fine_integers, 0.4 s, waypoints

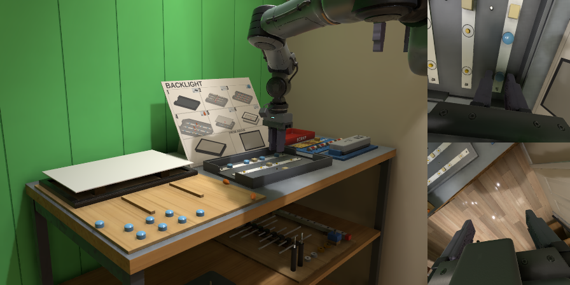R 318 -55 369, 0 0 -100, 0 -100 0, 94. L 597 141 40, 0 0 -100, 94 35 0, 24. Base. Camera -516 736 342, 93 -31 -22, -31 -95 0
31843,-5483,36949,31413,11,6,9400,59664,14088,4002,17962,25744,-44,2446,0,0,0

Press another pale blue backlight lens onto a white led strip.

31819,-5468,36943,31412,10,4,9400,53263,20320,6412,17963,25755,-66,3046,2,-5,-1
